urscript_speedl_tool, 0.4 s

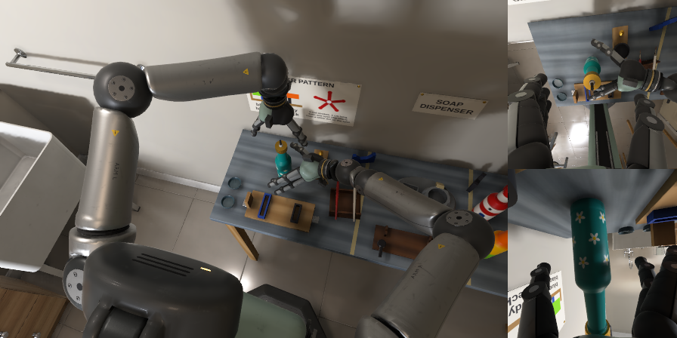R -39 958 525, -80 42 42, -47 -1 -88, 126, tips 0 -76 145, 23 103 129, 0 74 147, -23 102 129. L -42 786 528, 0 100 -1, 89 0 -45, 126, tips 0 76 145, 23 -74 146, 0 -74 147, -23 -74 146. Base. Camera 1050, -13 88 47, 99 15 0

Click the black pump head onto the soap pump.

speedl(in_tool([0.000, 0.001, -0.065, 0.02, 0.08, 0.07]), a=5) # right
rq_move(4) # right
set_thumb([0.000, 0.014, 0.000]) # right
set_index([0.000, 0.000, 0.000]) # right
set_middle([0.000, -0.012, 0.000]) # right
set_ring([0.000, 0.000, 0.000]) # right
speedl(in_tool([0.000, -0.001, 0.000, 0.00, 0.00, 0.00]), a=5) # left
rq_move(3) # left
set_thumb([0.000, -0.011, -0.001]) # left
set_index([0.000, 0.014, 0.000]) # left
set_middle([0.000, 0.013, 0.000]) # left
set_ring([0.000, 0.012, 0.000]) # left
set_base([0.000, 0.000, 0.000])
